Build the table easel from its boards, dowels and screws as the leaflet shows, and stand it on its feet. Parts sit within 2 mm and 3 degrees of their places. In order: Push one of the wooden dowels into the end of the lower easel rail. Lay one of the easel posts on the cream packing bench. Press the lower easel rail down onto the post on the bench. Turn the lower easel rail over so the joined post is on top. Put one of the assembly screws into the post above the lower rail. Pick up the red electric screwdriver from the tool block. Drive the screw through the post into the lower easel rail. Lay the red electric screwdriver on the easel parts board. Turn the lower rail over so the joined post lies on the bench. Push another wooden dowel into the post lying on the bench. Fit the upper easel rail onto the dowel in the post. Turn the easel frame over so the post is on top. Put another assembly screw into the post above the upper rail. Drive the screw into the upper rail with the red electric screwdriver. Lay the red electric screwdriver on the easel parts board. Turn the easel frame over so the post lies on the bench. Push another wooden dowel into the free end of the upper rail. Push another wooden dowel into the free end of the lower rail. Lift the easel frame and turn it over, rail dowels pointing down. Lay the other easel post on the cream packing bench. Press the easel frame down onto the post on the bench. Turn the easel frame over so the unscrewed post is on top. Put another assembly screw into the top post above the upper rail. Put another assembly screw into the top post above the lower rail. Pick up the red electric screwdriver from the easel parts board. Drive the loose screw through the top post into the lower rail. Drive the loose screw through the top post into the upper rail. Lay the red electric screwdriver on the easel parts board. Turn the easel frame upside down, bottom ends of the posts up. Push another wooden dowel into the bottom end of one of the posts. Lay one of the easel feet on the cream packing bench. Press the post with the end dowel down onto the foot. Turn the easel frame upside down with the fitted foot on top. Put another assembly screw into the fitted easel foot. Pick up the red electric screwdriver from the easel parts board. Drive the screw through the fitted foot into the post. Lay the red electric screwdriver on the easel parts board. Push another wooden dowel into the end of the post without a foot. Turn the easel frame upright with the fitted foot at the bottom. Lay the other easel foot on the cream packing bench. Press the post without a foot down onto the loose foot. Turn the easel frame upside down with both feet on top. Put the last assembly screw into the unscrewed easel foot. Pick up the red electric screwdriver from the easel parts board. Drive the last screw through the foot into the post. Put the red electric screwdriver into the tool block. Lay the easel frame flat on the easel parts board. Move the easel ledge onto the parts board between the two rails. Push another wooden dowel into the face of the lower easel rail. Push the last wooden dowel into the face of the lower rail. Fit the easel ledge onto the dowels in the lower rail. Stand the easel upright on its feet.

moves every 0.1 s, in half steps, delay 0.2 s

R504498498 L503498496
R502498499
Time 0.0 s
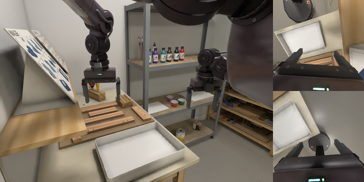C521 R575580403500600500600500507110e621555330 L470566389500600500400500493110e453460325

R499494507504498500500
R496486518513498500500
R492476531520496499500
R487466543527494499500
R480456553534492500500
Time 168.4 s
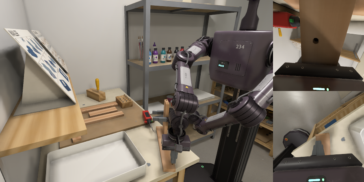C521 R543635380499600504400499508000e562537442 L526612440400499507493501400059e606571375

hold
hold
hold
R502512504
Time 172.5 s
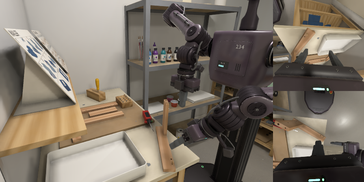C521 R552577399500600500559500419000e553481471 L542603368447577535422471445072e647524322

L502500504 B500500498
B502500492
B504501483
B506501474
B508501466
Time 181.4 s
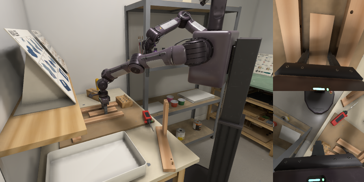C521 R524577518500600500453500412000e589481549 L445640500500600500457500590059e506541460

hold
hold
R509490504 L509490495
R515478512 L509482495
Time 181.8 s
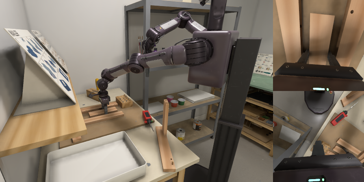C521 R524577518500600500453500412000e589481549 L445640500500600500457500590059e506541460

R527460522 L507468496
R536448531 L509458495
R541440535 L509446495
R538442534 L509442495
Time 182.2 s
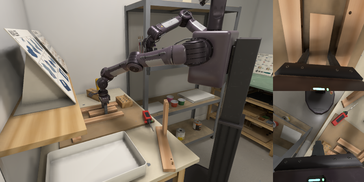C521 R527571522500600500453500412000e596477552 L445636500500600500457500590059e503536457

R529456525 L506442495
R519474515 L507444496
R510488506 L505446497501504502500
L511450499505510502500
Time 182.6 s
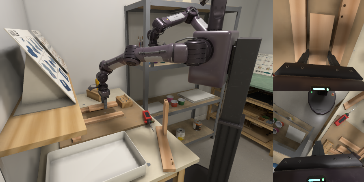C521 R534560528500600500453500412000e604473554 L446624500500600500457500590059e499526451

L517456502513524502500e481456451
L524460508520538503500e480460436
L533462512526544502500
L537460514532546501500
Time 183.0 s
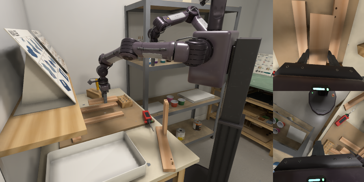C521 R534559529500600500453500412000e604473554 L448614501499600507470493595059e495517439

R503500501 L545456517537540497500
L553450520540532490500
L559442523543518482500
L565434525545502474500
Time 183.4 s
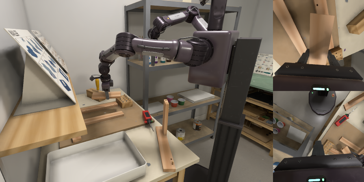C521 R534559529500600500453500412000e604473554 L456605504505595532500468595059e493514420

L567432524542492464500
L565432520537486458500
L565434520531482452500
L562436519529480448500
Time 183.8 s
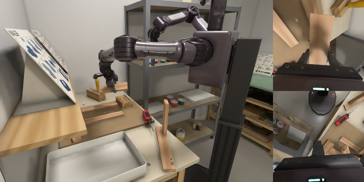C521 R534559529500600500453500412000e604473554 L470591510523577560491440580059e495519403

L559436519526478450500e513526455
L556438516521476450500
L550442517521470453500
L544448515518464457500
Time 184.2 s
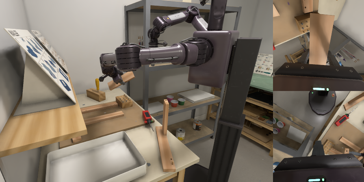C521 R534559529500600500453500412000e604473554 L482577514535551579456435562059e498525391

L539450514514460461500
L534454514512456462500
L532456513513454464500
L531456511515452468500
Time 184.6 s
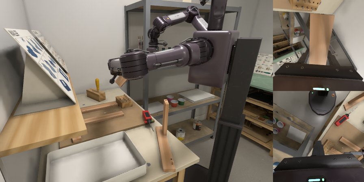C521 R534559529500600500453500412000e604473554 L491566517523531592423448537059e504529381

L531456511516454467500
L532454510519454467500
L532454510523454470500
L532454510524456472500e483520532
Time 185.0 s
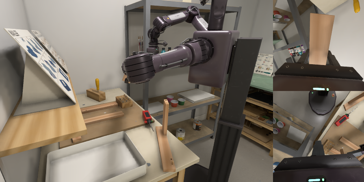C521 R534559529500600500453500412000e604473554 L497557520495517598405469500059e507530377

L529458507523460475500
L523462506520466478500
L518476504517476484500
L513486502511486492500
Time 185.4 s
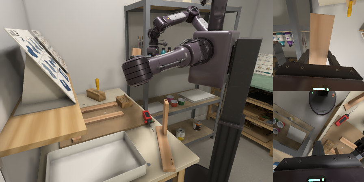C521 R534559529500600500453500412000e604473554 L503548522465504594406493466059e503536385

L509492500505492497500
hold
hold
hold
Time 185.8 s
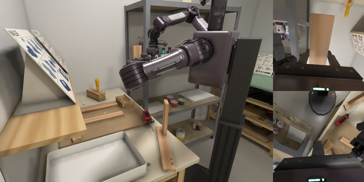C521 R534559529500600500453500412000e604473554 L505545522456500590410501456059e501540390

hold
L503498501
R504500503
hold
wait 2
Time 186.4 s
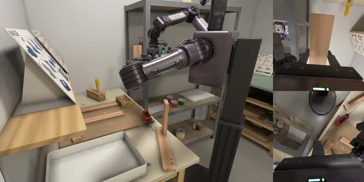C521 R534559529500600500453500412000e604473554 L505545522456500590410501456059e501540390

B499500502
B498500508
R504498500 B496500517
B494499527
B491499536
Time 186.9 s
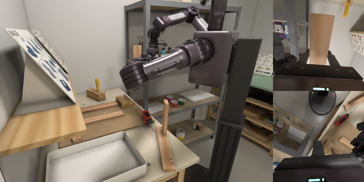C521 R533560528500600500454500411000e602473554 L504545520455500589411501455059e504540386

B489499544
B488499551
B487498558
B485498564
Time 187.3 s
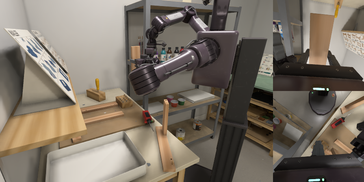C521 R529559515500600500465500406000e594473549 L501545504445500583417501445059e517540370

B483498569
B482497574
B482497577
B481497579
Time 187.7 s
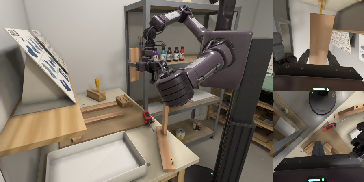C521 R524560493500600500485500401000e581473538 L499545477429500570430501429059e544540348

B481497580
B481497580
B482498578
B482498576
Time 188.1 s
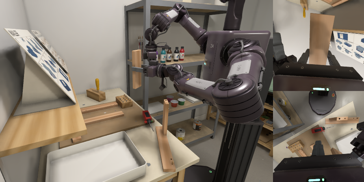C521 R525559465500600500509500400000e569473523 L505545444414500551449501414059e579540329

B483497574
B483497570
B485498564
B486499557
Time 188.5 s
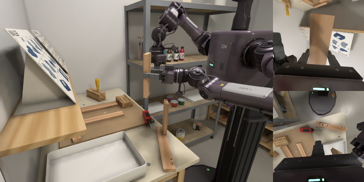C521 R532559440500600500532500405000e561473507 L517545414405500530470501405059e615540321

B488499551
B490499543
B492499535
B494499526
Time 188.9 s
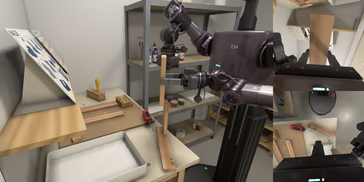C521 R541559423500600500548500412000e558473495 L531545395401500513487501401059e641540319

B496499518
B498500509
hold
hold
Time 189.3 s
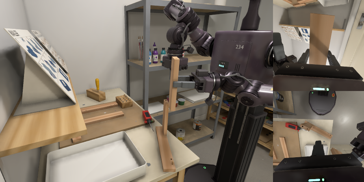C521 R545559417500600500554500416000e557473490 L537545388400500506494501400059e651540320

hold
hold
L505494504
L502492504
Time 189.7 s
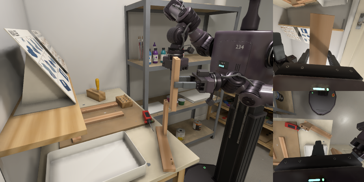C521 R545560417500600500554500416000e557473490 L537545388400500506494501400059e651540320

L501506502
L503528501
L507560501500498500500
L509586500
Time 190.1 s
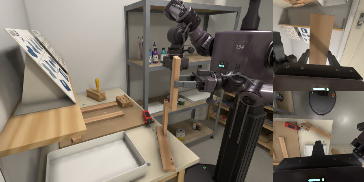C521 R545559417500600500554500416000e557473490 L537546388400500506494500400059e651541320

L509598500
L507602501498498501500e486542516
R501500502500502500500 L507604501e482540518
R500504496500506500500 L507602501500498500500e486542521
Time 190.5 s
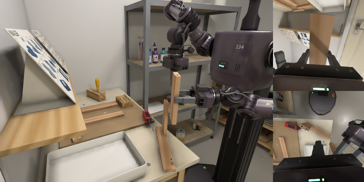C521 R545559417500600500554500416000e557473490 L539565387400500505495501400059e650551324

R495518469500528500500 L508602498e490544523
R491534439500550500500 L508600498500498500500e488542524
R488542425500558500500 L508590498500498500500
R487540423498560501500 L505574497500498500500
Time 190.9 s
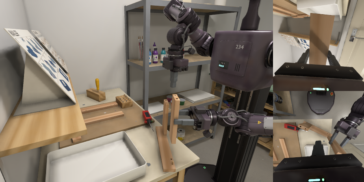C521 R544562412500600500540500409000e556476482 L540588386400500503497500400059e647560328

R489538427499560503500 L506552499
R491538430499560503500 L506530503
R492536437498554501500 L503512505
R492530446498546501500
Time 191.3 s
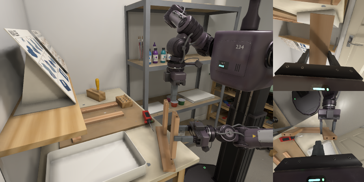C521 R541572394500600501496501400000e556486465 L541603385400500502498500400059e646566332

R492520463498532501500
R496512480498520501500
R500504491
hold
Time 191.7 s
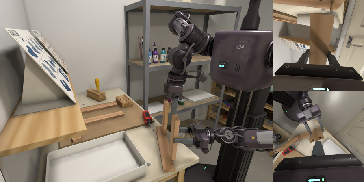C521 R540578383500600500466500406000e558493455 L541604386400500502498501400059e646566332

R502498504
hold
hold
hold
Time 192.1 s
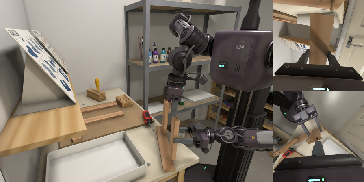C521 R540578382500600500464500407000e559494454 L541604386400500502498500400059e646566332

L500498500
L497500499
L496500500
hold
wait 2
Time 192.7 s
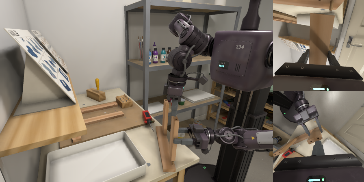C521 R540578382500600500464500407000e559494454 L540605385400500502498500400059e646566332

R505500502 L503498501
R507504501500502500500 L503500501500498500500
R512508498 L502504499
R514510497 L504506498500498500500
R514512497 L504506498
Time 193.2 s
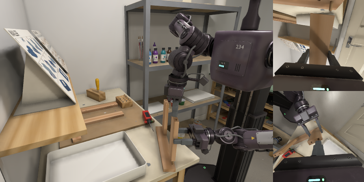C521 R541579382500600500463500407000e559494454 L540605385400500502498501400059e646566333

R512512498 L503508501
R509512500 L501506502
R504512503 L501504502
R502510504 L502502504
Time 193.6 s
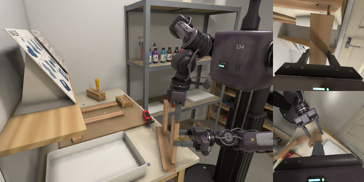C521 R543582380500600500463500407000e559496453 L541607384400500501499501400059e646567333

R502506504
R502504504
L501498502
R502500504
